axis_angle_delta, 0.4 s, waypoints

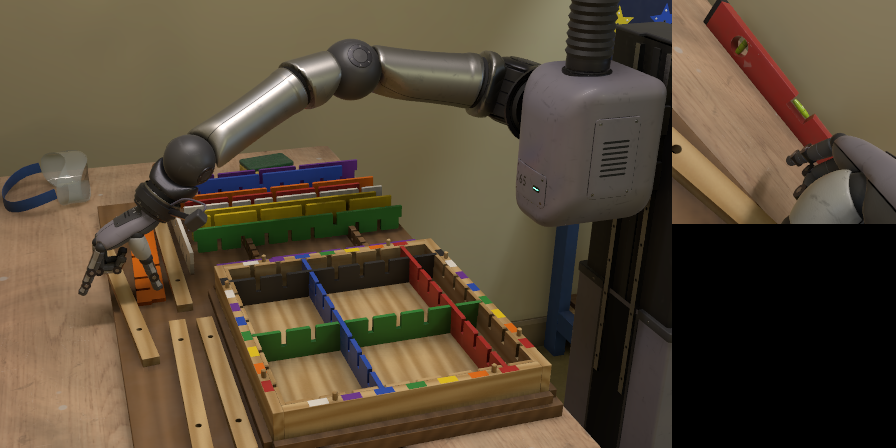R 717 -51 56, 7 0 -100, 100 -1 7, 61, tips 13 -11 103, 13 89 104, 5 36 63, -8 34 55. Base. Camera 751 1098 636, -26 -88 -40, -96 29 0

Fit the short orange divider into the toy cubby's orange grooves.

position: 0.1 -0.4 -2.3; gripper: 6.1; thumb: 0.0 0.0 0.0; index: 0.0 0.0 0.0; middle: 0.0 0.0 0.0; ring: 0.0 0.0 0.0
base: 0.0 0.0 0.0
